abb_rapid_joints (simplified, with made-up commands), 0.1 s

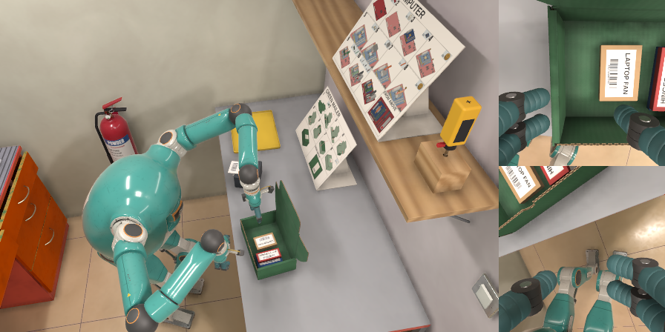R joints 95 87 -39 122 -63 88 -26, 417 -188 168, 0 35 -94, 0 -94 -35, 39, tips 0 -29 145, 12 28 146, -12 28 147. L joints 139 50 -91 102 -72 82 14, 487 34 135, 9 2 -100, 43 -90 2, 51, tips 0 35 146, 12 -33 147, -12 -33 146. Torso joints 359. Base. Camera 708 -869 1404, -17 66 -73, 98 20 -5
T_ROB_R: MoveAbsJ [94.8,86.5,-38.6,121.7,-63.3,87.9,-26.5], v10, fine, tool0;
T_ROB_R: g_MoveTo 39.3;
T_ROB_R: Set_thumb [0.0,-28.7,145.3];
T_ROB_R: Set_index [11.5,27.7,146.5];
T_ROB_R: Set_middle [-11.5,27.7,146.6];
T_ROB_L: MoveAbsJ [139.3,50.3,-91.2,101.6,-71.8,81.9,13.7], v10, fine, tool0;
T_ROB_L: g_MoveTo 50.8;
T_ROB_L: Set_thumb [0.0,34.6,145.7];
T_ROB_L: Set_index [11.5,-33.1,146.7];
T_ROB_L: Set_middle [-11.5,-33.5,146.4];
Set_torso [359.4];
Set_base [0.0,0.0,0.0];

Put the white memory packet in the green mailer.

T_ROB_R: MoveAbsJ [94.9,86.5,-38.7,121.7,-63.3,88.0,-26.4], v10, fine, tool0;
T_ROB_R: g_MoveTo 39.9;
T_ROB_R: Set_thumb [0.0,-29.5,145.6];
T_ROB_R: Set_index [11.5,28.1,146.5];
T_ROB_R: Set_middle [-11.5,28.0,146.7];
T_ROB_L: MoveAbsJ [139.4,61.6,-90.4,114.6,-72.6,82.5,13.7], v600, fine, tool0;
T_ROB_L: g_MoveTo 51.2;
T_ROB_L: Set_thumb [0.0,34.8,145.8];
T_ROB_L: Set_index [11.5,-33.4,146.7];
T_ROB_L: Set_middle [-11.5,-33.4,146.5];
Set_base [-0.1,-0.2,0.0];
